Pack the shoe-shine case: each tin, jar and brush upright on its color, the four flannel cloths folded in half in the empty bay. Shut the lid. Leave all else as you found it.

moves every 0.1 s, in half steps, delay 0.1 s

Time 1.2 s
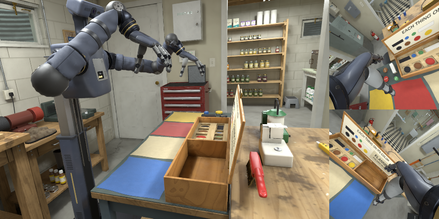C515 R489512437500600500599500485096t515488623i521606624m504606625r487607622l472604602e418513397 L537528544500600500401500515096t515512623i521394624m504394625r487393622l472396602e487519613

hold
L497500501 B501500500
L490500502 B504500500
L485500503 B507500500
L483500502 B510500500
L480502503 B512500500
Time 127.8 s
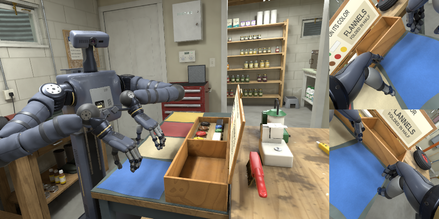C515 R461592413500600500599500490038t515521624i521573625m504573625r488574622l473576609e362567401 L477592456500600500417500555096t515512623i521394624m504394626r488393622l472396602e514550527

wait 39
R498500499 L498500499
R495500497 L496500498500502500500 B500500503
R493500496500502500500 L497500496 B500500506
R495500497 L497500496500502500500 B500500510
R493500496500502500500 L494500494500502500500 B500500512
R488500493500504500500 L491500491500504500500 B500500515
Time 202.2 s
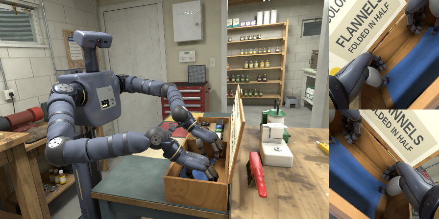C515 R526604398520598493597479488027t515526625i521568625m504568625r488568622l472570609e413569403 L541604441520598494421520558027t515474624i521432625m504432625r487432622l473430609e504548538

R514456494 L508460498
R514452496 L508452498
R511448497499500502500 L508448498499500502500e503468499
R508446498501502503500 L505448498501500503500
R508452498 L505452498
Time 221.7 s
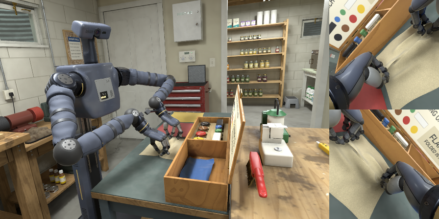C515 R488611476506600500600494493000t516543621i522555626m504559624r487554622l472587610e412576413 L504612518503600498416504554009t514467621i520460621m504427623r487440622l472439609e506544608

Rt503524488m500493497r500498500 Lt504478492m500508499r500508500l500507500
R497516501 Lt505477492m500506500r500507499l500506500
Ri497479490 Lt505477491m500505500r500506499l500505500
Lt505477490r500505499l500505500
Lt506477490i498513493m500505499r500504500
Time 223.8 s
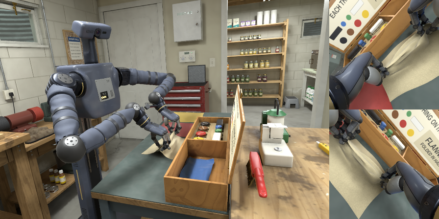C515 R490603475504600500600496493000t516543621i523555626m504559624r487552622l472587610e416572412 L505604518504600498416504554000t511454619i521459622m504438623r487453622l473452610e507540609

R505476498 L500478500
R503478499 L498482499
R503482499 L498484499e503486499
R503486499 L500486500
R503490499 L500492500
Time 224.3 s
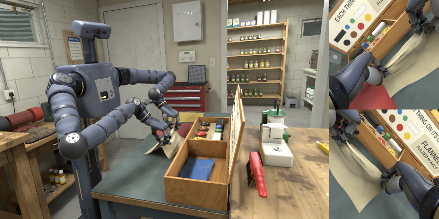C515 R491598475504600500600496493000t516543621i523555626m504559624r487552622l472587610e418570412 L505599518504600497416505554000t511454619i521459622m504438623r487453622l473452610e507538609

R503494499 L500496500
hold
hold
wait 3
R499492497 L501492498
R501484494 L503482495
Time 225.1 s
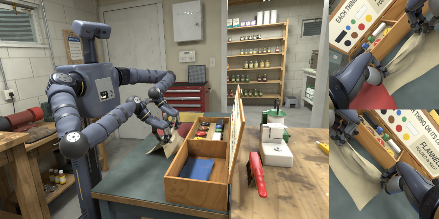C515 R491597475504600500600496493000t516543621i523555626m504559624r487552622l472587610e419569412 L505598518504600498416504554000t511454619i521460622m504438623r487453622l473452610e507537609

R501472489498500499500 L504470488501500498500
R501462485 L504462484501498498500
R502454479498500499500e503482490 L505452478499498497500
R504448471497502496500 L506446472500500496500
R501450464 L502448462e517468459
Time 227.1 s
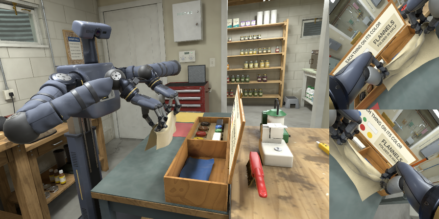C515 R488563424512599496599487490000t516543621i523555626m504559624r487552622l472587610e390545393 L503563467513599496418513556000t511454618i521460622m504438623r487453622l473452610e511518554

R500486445499502497500 L500486445497502496500
R499488454499502497500 L501490455
R499492468499502497500 L501492469498502499500
R500494479 L500494479498502499500m501504499
R500496491t503525487 L500498491
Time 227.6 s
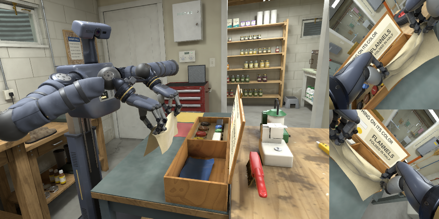C515 R488560412514599495598485488000t516543621i523555626m504559624r487552622l472587610e385542393 L503560455514599496419514557000t511454618i521460622m504438623r487453622l473452610e508517546

L499500497
hold
hold
R500500500
hold
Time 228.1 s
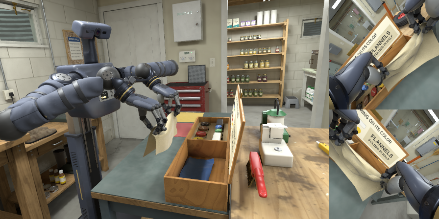C515 R488559410515599495598485488000t516543621i523555626m504559624r487552622l472587610e385542393 L503560453515599495419515557000t511454618i521460622m505438624r487453622l473452610e508517545

hold
hold
hold
hold
hold
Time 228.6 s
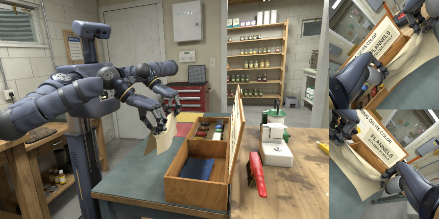C515 R488559410515599495598485488000t516543621i523555626m504559624r487552622l472587610e385542393 L503560453515599495419515557000t511454618i521460622m505438624r487453622l473452610e508517545

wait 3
R495504504 L495504504
R490510506 L492508507502500501500
R483514511501500503500 L484514512e501498503
R478518515503498504500 L476520515501498503500
R472524519503498504500 L472524519500498504500
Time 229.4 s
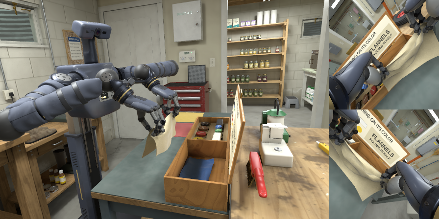C515 R486562412513599495598486488000t516543621i523555626m504559624r487552622l472587610e382542393 L500562455514599496419514557000t511454618i521460622m505438624r487453622l473452610e508518545

R468528521501498503500 L468528521502498505500
R468530521500496504500 L467530523502498505500
R468530521502496505500 L467530523503498504500
R468532521502498505500 L468530521503498504500
R468534521502498505500 L469532520502496505500
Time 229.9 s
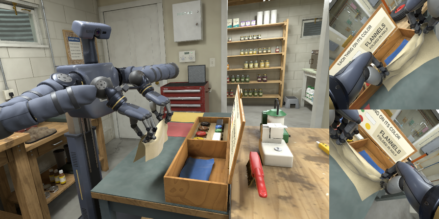C515 R477570418510599497599490491000t516543621i523555626m504559624r487552622l472587610e374540393 L491570461510599497417510555000t511454618i521460622m505438624r487453622l473452610e509523546

R472536519503496504500 L470536518502496505500
R474538515503498504500 L473540517502498505500e501518498
R476542515 L476542515
R480544512501498503500 L482544513501500503500
R484546509501498503500 L484546509501500503500
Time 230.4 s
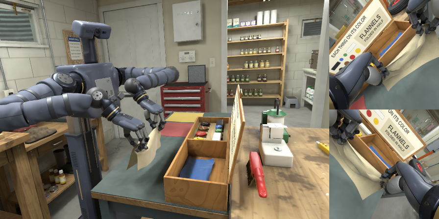C515 R470580422507600498599493492000t516543621i523555626m504559624r487552622l472587610e368538394 L484580465506600498416506554000t511454618i521460622m505438624r487453622l473452610e508527545

R487548507501500503500 L487548507501500503500
R491550504 L491548504
R492550502501500503500 L491548504501500503500e496520495
R494542503 L494544503
R495536502 L496536503
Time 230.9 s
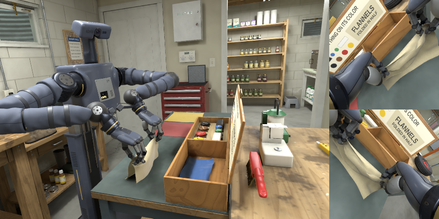C515 R467593424504600499600496493000t516543621i523555626m504559624r487552622l472587610e366540395 L481593467504600499416504554000t511454618i521460622m505438624r487453622l473452610e508535544

R496526503 L496526503
R496516503499500502500r500499500 L496518503
R497508501
hold
hold
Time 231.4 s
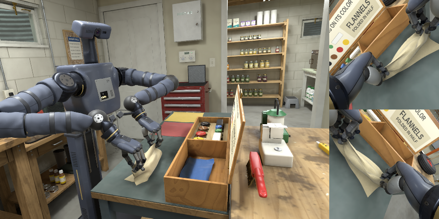C515 R465600424503600499600497493000t516543622i523555626m504559624r487552622l472587610e366542395 L480600468504600499416504554000t511454618i521460622m505438624r487453622l473452610e507539544

L500500500
hold
R497498501 L497500501
R495498502 L493500501
R489500503 L487498502
R485500503 L485498503
R480498503 L481498506
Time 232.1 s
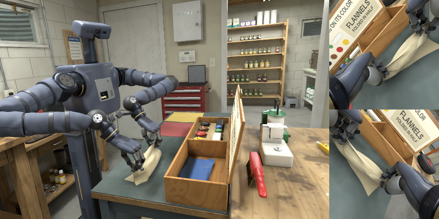C515 R464599425503600499600497493000t516543622i523555626m504559624r487552622l472587610e364540395 L478599468504600499416504554000t511454618i520460622m505438624r487453622l473452610e507539543

R479498505 L477500506502500501500
R478498507 L478500504
R477500506502502501500 L478498504
R477500506 L477498506499498502500
R478498504 L477498506
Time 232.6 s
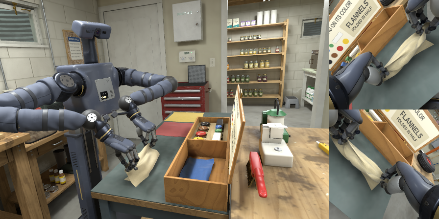C515 R458599426503600499600497492000t516543622i523555626m504559624r487552622l472587610e359534396 L472599469503600499416503554000t511454618i520460622m505438624r487453622l473452610e505541540

R479498505 L480498503500500500500e495498488
R484498505 L485500503e495494488
R487498502 L487500502
R493500501 L492500502
L496500503
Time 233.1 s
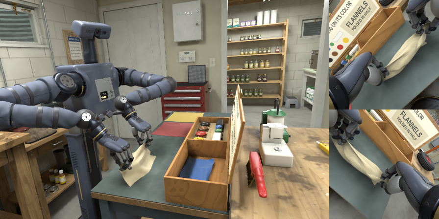C515 R453599427503600500600497492000t516543622i523555626m504559624r487552622l472587610e357530397 L468599470503600499415503553000t511454618i520460622m505438624r487453622l473452610e504540538

R499500502
L500500500
hold
hold
hold
hold
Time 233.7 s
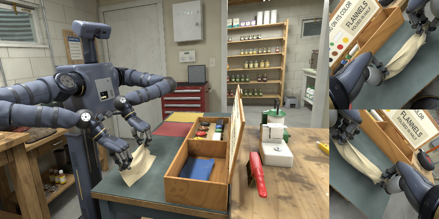C515 R453599427503600500600497492000t516543622i523555626m504559624r487552622l472587610e356529397 L467599470503600499415503553000t511454618i520460622m505438624r487453622l473452610e504541538

hold
R503500499 L503500499
R505500498 L505500498
R509500496 L508500498
R512502495498500499500 L511502497
R514504496 L516504495
R516506495 L518506496498500499500
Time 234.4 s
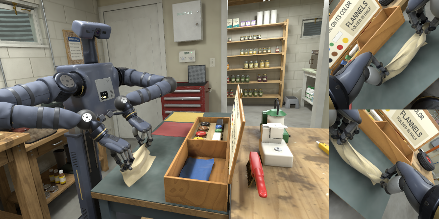C515 R455599426503600499600497492000t516543622i523555626m504559624r487552622l472587610e358532396 L469599469503600499415503553000t511454618i520460622m505438624r487453622l473452610e504541539

R517508493 L516508495
R516512495500498500500 L514512496
R511512497 L511512497
R507510499 L508512498
R504508497 L505508498
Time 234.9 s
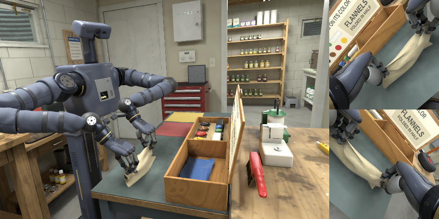C515 R459602425503600499600497493000t516543622i523555626m504559624r487552622l472587610e361536396 L473602468503600499415504553000t511454618i520460622m505438624r487453622l473452610e505542541

R503506499 L503506499
hold
hold
R500500500
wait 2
R500504500 L502502501
R502508501 L502508501
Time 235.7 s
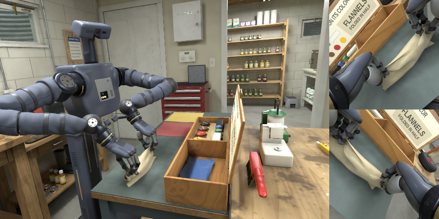C515 R460603424503600499600497493000t516543622i523555626m504559624r487552622l472587610e361538396 L474603468503600499415504553000t511454618i520460622m505438624r487453622l473452610e505542541

R503514499 L503514499502500501500
R503518499 L504518500
R503520499 L504518500
R503518499499502502500 L504518500499500502500
R503514499 L502514501501500503500
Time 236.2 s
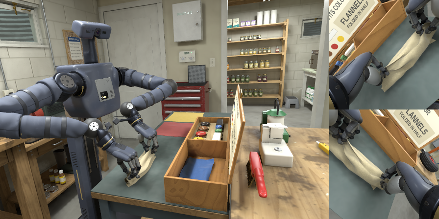C515 R460607424503600499600497493000t516543622i523555626m504559624r487552622l472587610e362540396 L475607468503600499416503553000t511454618i520460622m505438624r487453622l473452610e505544541

R503510499 L502510501
hold
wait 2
L500500500
R500502500
R500504500 L500502500
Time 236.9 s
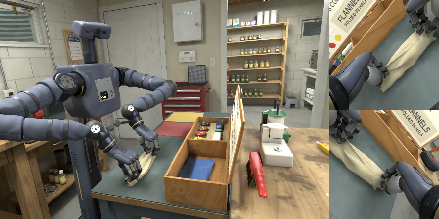C515 R461609424503600499600497492000t516543621i523555626m504559624r487552622l472587610e363542396 L475609468502600500415502553000t511454618i520460622m505438624r487453622l473452610e505546542

hold
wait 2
R500502500
R500504500 L500502500
hold
hold
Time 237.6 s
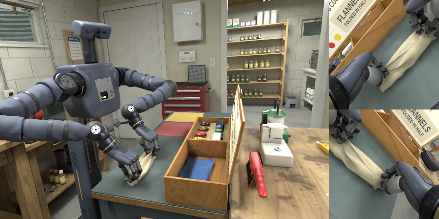C515 R461610424503600499600497492000t516543622i523555626m504558624r487552622l472587610e364542396 L475610468502600500415502553000t511454618i520460622m505438624r487453622l473452610e504546542

hold
Rt502521490i497482492m501496498r500502500l501502499 Lt507489495i499506496m500501499r500497501l498496501
Rt500499500i498501499m500509501r499511501l500502499 Lt505508503i501488503m499491501r499485502l496487503
Rt499474503i499523500m500518501r499527501l500504499 Lt503530506i503465505m499481502r499468502l497469502
Rt498465503i498528500m500522501r500531500l500504499 Lt502536506i502455504r500468500l501466499
Rt499462501i498523499r499525499 Lt503532504i500466502m500484501r501480498
Rt499472498i498515499m500512500r501514498l500501500 Li498479498m500491500r502491498l503491498
